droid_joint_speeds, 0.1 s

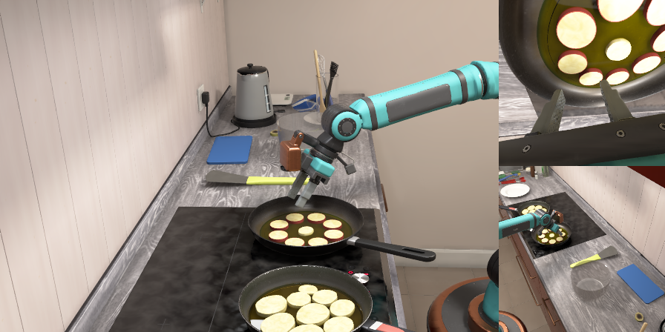R joints 9 -3 104 2 46 -4, 738 -98 74, 54 -5 -84, 10 100 0, 51. Camera 1311 1169 717, -31 -88 -37, -93 35 -5

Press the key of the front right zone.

[-0.32, 0.01, -0.26, -0.12, 0.57, 0.02, 0.72]
